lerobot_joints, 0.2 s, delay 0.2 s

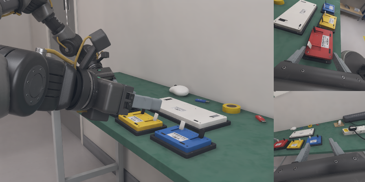R joints 80 14 -86 105 -19 -40 -87, 580 147 176, 58 76 -30, 80 -61 -1, 63. L joints 10 109 -71 91 22 44 -105, 353 639 45, 59 -50 -64, -65 -76 0, 90. Torso joints 589. Camera 685 -364 323, -21 95 -24, 98 22 0
{"right_j1.pos": 79.7, "right_j2.pos": 13.5, "right_j3.pos": -86.4, "right_j4.pos": 105.2, "right_j5.pos": -19.0, "right_j6.pos": -39.7, "right_j7.pos": -87.1, "right_grip.pos": 58, "left_j1.pos": 10.2, "left_j2.pos": 108.6, "left_j3.pos": -71.4, "left_j4.pos": 90.7, "left_j5.pos": 22.3, "left_j6.pos": 44.4, "left_j7.pos": -105.0, "left_grip.pos": 82, "t1.pos": 589.4}

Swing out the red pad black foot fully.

{"right_j1.pos": 79.7, "right_j2.pos": 13.5, "right_j3.pos": -86.4, "right_j4.pos": 105.2, "right_j5.pos": -19.0, "right_j6.pos": -39.7, "right_j7.pos": -87.1, "right_grip.pos": 58, "left_j1.pos": 8.2, "left_j2.pos": 109.3, "left_j3.pos": -70.5, "left_j4.pos": 93.1, "left_j5.pos": 21.3, "left_j6.pos": 39.5, "left_j7.pos": -109.1, "left_grip.pos": 72, "t1.pos": 589.4}
